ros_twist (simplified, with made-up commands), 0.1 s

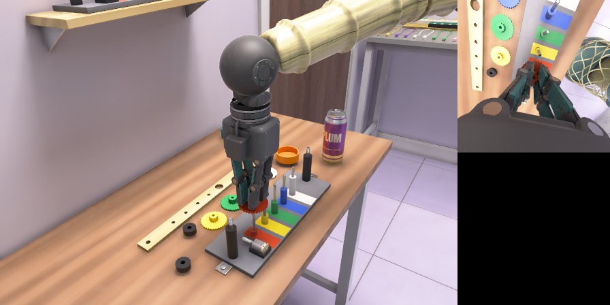R 647 93 110, 0 0 -100, -99 -15 0, 12. Camera 294 456 488, 65 -57 -50, -69 -72 -6

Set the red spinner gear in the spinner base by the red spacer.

twist: {linear: {x: -0.001, y: 0.002, z: -0.013}, angular: {x: 0.00, y: 0.00, z: 0.00}}
gripper: {position: 0.000}
